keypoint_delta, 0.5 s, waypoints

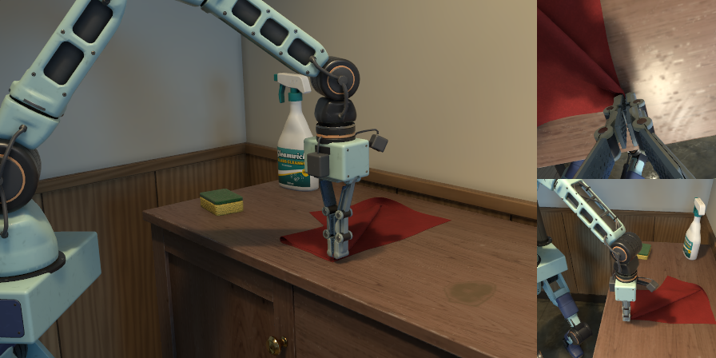R 98 401 1157, 0 100 0, 63 1 -77, 2. Camera 429, -1 24 97, 100 5 0

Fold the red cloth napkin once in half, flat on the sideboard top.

R500502499484500519516500481
